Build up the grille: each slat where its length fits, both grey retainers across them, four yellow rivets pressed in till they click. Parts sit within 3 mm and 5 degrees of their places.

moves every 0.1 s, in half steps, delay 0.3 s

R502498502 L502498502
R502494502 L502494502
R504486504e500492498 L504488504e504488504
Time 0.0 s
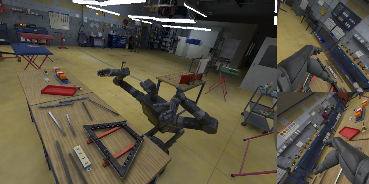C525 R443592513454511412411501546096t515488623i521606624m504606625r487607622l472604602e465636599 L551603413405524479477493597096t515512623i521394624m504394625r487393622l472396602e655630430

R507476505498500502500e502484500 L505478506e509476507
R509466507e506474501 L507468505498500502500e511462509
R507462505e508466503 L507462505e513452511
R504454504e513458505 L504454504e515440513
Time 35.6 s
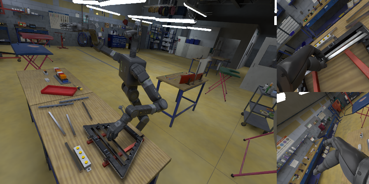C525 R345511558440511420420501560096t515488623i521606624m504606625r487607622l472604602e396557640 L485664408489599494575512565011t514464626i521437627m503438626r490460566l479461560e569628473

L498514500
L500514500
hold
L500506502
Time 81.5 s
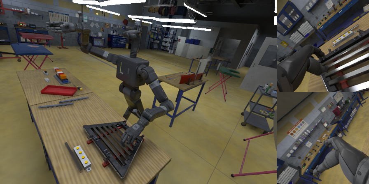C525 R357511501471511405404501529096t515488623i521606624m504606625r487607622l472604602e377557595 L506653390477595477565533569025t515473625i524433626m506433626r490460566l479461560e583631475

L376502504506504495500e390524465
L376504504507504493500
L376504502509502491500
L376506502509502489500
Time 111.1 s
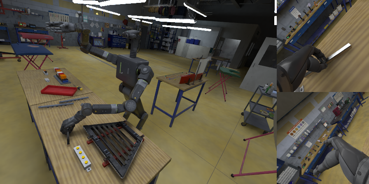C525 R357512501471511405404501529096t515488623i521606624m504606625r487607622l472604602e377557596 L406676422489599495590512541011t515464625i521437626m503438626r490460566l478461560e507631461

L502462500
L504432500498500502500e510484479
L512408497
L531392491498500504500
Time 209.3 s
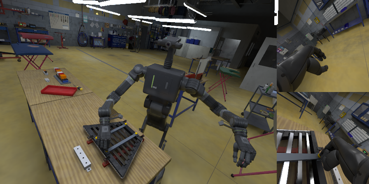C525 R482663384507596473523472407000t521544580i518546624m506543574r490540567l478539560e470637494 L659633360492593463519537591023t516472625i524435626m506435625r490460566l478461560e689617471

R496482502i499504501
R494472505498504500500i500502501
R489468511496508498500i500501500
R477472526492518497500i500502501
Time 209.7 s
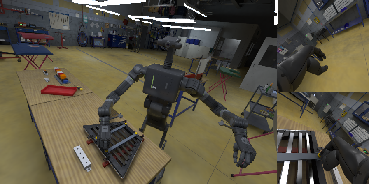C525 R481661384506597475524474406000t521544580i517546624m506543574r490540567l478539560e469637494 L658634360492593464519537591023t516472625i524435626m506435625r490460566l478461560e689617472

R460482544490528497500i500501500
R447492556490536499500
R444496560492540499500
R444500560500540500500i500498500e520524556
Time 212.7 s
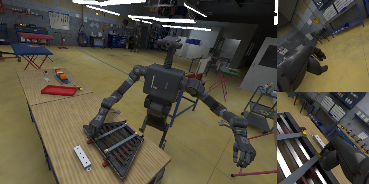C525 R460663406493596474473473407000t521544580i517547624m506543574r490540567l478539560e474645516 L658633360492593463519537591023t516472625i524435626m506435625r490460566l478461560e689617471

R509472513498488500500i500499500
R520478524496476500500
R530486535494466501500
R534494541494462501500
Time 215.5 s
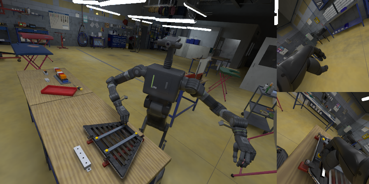C525 R504663449518596481567474431000t521544580i517548624m506543574r490540567l478539560e457623547 L658633360492593463519537591023t516472625i524435626m506435625r490460566l478461560e689617472

Ri499502501
Ri499503501
hold
Lt499502500i500497500m500497500
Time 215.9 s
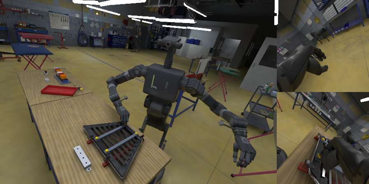C525 R505663448519596480567472431000t521544580i517546624m506543574r490540567l478539560e457624547 L659633360492593463519538591023t516472625i524435626m506435625r490460566l478461560e689617471

R496524500i499504501 Lt499508500i500492500m500492500
R496516500 Lt500513500i500487500m500487500
R496508500 Lt500517500i500484500m500484500
R496500500 Lt500518500i500482500m500482500
R496490500 Lt500518500i500482500m500482500
R496482500i499505502 Lt500518500i500482500m500482500
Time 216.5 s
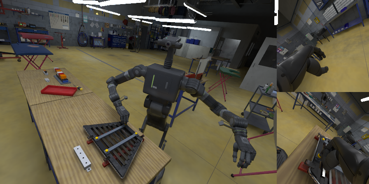C525 R504663448519596481567473431000t521544580i517546624m506543574r490540567l478539560e457624547 L659633360492593463519537591037t515479625i524427626m506427625r490460566l478461560e689617471

R498470500i499504501 Lt500516498i500487499m500484500
R498460500i500501500 Li500492499
R498442498i500498499 Li500496499
R496422498i500497499
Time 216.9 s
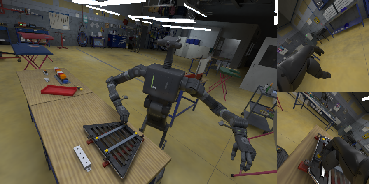C525 R504661449518597482567474430000t521544580i517548624m506543574r490540567l478539560e456623546 L658633360492593463519537591083t515502625i524403626m506404626r490460566l478461560e689617472

R494402499500500498500i500499500
R490390501498500498500e474466484
R486388501498500496500e473462489
R478392504495500494500e474454499
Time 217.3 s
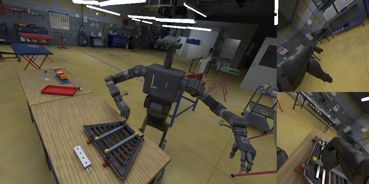C525 R504650449518597481567474430000t521544580i517548624m506543574r490540567l478539560e453619545 L658633360492593463519537591096t515512623i524395625m506394626r490460566l478461560e689617472

R466408517493500491500e483442530
R455430531491500491500e498448560
R464480542493500493500e523484572
R481530548
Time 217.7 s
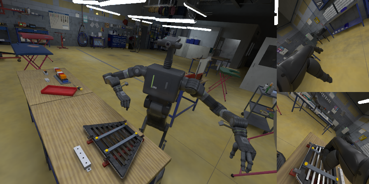C525 R501626450520596479566471431000t521544580i517548625m506543574r490540567l478539560e447608545 L658633360492593463519537591096t515512623i524395624m506394626r490460566l478461560e689617472

R494558539
R496562522
R499546506
R498532500
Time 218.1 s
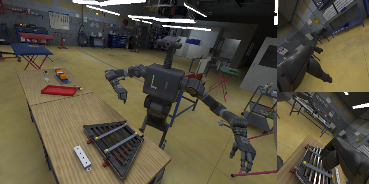C525 R496622457524594474565465432000t521544580i517548625m506543574r490540567l478539560e451607555 L658633360492593463519537591096t515512623i524395624m506394626r490460566l478461560e689617472

R498518498
R498508498
hold
hold
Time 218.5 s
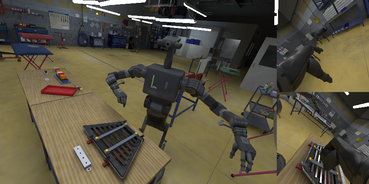C525 R496632460524594475565465432000t521544580i517548625m506543574r490540567l478539560e457613561 L658633360492593463519537591096t515512623i524395624m506394626r490460566l478461560e689617472

hold
Rt500500505i499506502m500500502
Rt498495525i499523505m499503518r500498509l500499503
Rt496473541i500539503m498517538r499507535l501497520
Rt495449536i502546499m498548546r498533552l498518544
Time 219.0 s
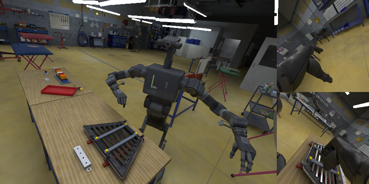C525 R496633460524594475565465432000t521544581i517548625m506543574r490540567l478539560e457613561 L658633360492593463519537591096t515512623i524395624m506394626r490460566l478461560e689617472

Rt496452518i504534496m499558531r498560543l494554542
Rt498469502i504520496r499554520l493565520
Rt499487498m500522501l497547498
Rm500507499r500514498l500517495
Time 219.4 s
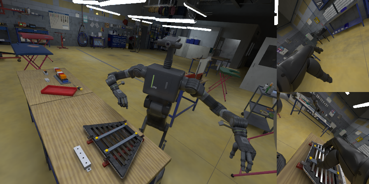C525 R496633460524594475565465432059t516509625i517593627m504573621r488557613l477544595e457613561 L658633360492593463519537591096t515512623i524395624m506394626r490460566l478461560e689617472

Rr500509499l501505498
Rr500506499l500503499
hold
hold
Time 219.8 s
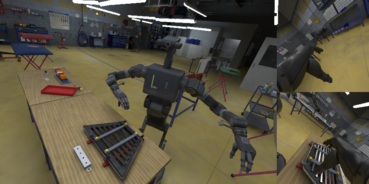C525 R496633460524594475565465432096t515488623i521604625m504606625r488603622l472602604e457613561 L658633360492593463519537591096t515512623i524395624m506394626r490460566l478461560e689617472

hold
hold
hold
hold
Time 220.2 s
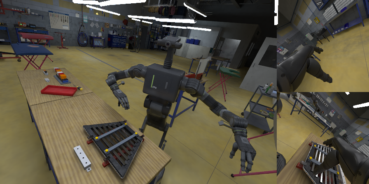C525 R496633460524594475565465432096t515488623i521604625m504606625r488607621l472604602e457613561 L658633360492593463519537591096t515512623i524395624m506394626r490460566l478461560e689617472

hold
hold
hold
hold
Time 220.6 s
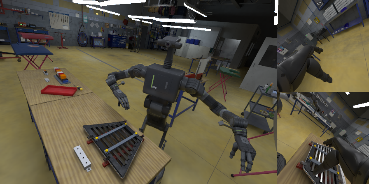C525 R496633460524594475565465432096t515488623i521604625m504606625r488607621l472604602e457613561 L658633360492593463519537591096t515512623i524395624m506394626r490460566l478461560e689617472

hold
hold
hold
hold
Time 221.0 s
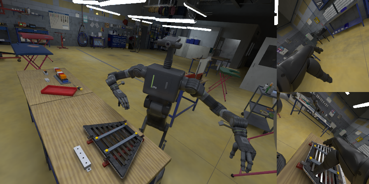C525 R496633460524594475565465432096t515488623i521604625m504606625r488607621l472604602e457613561 L658633360492593463519537591096t515512623i524395624m506394626r490460566l478461560e689617472

done
